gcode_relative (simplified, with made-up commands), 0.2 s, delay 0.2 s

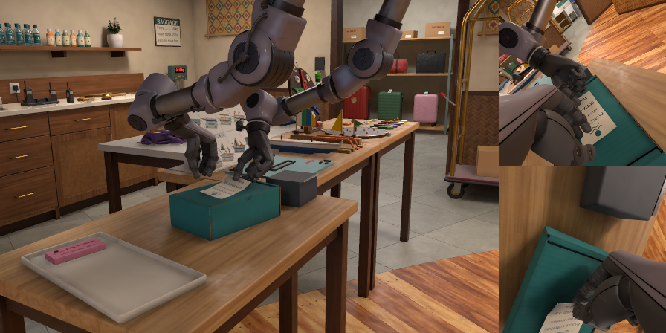R 428 2 103, 14 85 -50, -51 -37 -78, 0, tips 14 40 124, 21 50 125, 5 44 66, -12 42 59, -27 39 53. L 446 123 146, 0 -1 -100, 15 99 -1, 16, tips 15 -31 124, 22 -62 125, 5 -62 125, -12 -63 122, -32 -64 109. Base. Camera -304 938 406, 58 -78 -22, -81 -59 -2

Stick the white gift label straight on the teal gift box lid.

T1 G91 G1 X-4.0 Y0.3 Z0.3 A0.0 B0.0 C-2.1 S0.0
T2 G91 G1 X-6.8 Y-19.4 Z-17.7 A0.0 B0.0 C0.0 S16.0
